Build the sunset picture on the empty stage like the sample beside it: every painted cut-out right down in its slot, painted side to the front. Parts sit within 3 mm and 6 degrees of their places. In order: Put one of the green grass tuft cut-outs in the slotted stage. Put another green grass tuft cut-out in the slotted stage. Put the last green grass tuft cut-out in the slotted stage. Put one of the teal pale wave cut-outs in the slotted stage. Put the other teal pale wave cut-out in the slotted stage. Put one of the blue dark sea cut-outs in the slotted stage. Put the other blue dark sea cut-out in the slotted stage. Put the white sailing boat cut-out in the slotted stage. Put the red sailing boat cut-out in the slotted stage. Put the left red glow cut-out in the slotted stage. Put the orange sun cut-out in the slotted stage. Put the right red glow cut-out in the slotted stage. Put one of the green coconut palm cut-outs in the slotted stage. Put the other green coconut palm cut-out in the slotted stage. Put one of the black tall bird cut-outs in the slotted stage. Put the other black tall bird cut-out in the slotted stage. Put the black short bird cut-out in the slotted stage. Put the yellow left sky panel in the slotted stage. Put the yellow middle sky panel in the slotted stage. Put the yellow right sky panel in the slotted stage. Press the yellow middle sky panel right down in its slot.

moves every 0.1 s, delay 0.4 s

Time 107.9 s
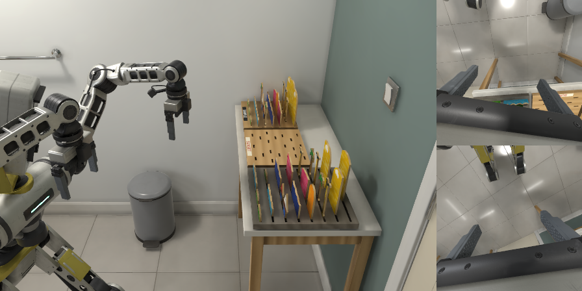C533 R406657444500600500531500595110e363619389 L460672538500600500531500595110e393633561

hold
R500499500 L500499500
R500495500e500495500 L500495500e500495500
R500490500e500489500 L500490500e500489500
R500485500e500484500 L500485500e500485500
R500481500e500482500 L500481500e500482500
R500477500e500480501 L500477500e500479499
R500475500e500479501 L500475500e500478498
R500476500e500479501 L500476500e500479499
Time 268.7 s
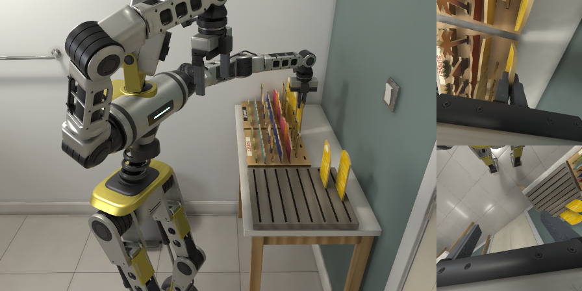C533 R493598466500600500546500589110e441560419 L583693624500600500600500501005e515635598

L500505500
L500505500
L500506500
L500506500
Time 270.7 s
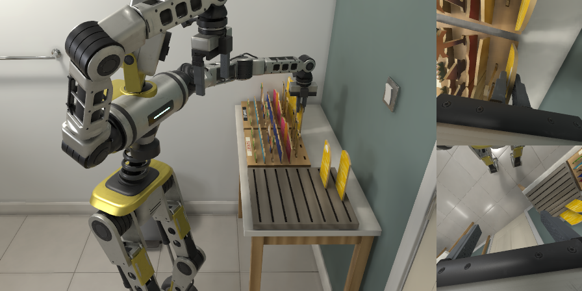C533 R493598466500600500546500589110e441560419 L583697624500600500600500501019e516637598

L508491457500499500500e500496501
L510497449
L510498446
L511499445
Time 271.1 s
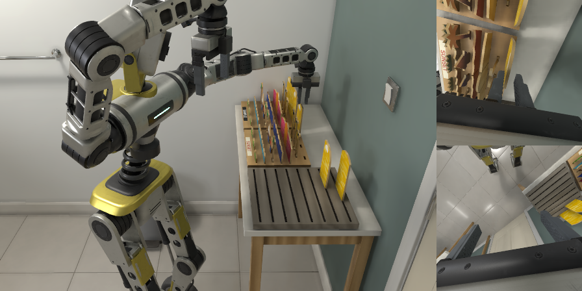C533 R493598466500600500546500589110e441560419 L584685620500600500600500501019e515633599

L511498445
L510498446
L510498446
L511498446
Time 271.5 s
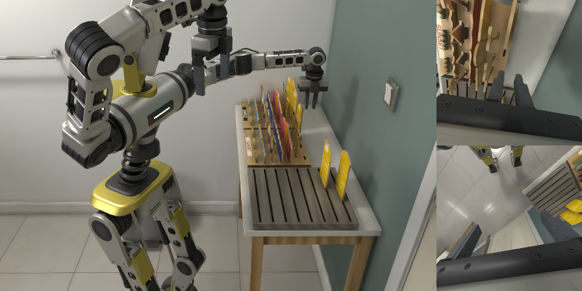C533 R493598466500600500546500589110e441560419 L588682599500600500600500502019e516633598

L511498446
L510498446
L510499446
L511498446
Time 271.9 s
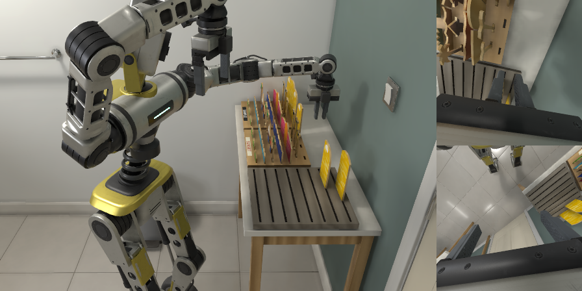C533 R493598466500600500546500589110e441560419 L593681576500600500600500502019e523638590

L510498446
L510498447
L509500452
L508502459
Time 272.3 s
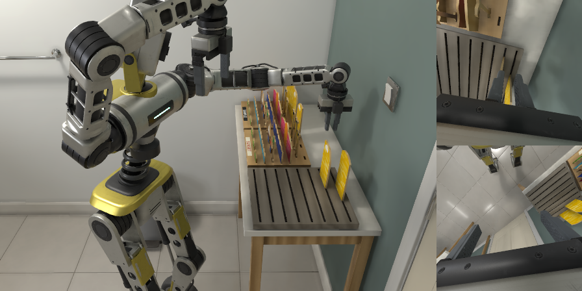C533 R493598466500600500546500589110e441560419 L598681552500600500600500502019e532641577

L506506472
L503509484
L501508494
hold
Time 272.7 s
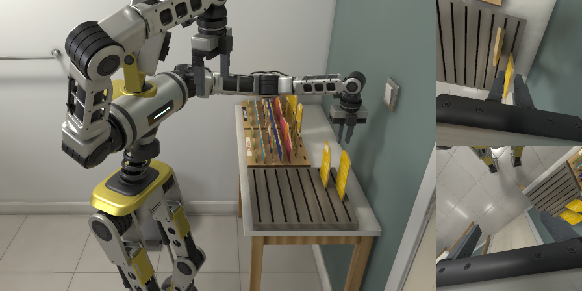C533 R493598466500600500546500589110e441560419 L603680530500600500600500502019e539640559

hold
hold
L500506501
L500513501500501500500
